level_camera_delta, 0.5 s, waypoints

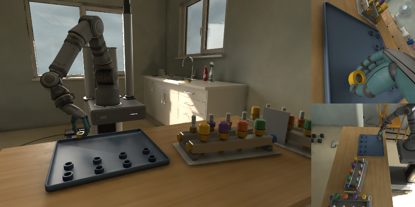R -280 255 649, 0 100 0, 92 0 -39, 26, tips 13 18 104, 20 57 105, 5 57 105. Base. Camera 307, 0 21 98, 100 0 0

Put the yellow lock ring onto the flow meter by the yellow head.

R675427493500496500486t501511497i499495499m500495498 B500500500
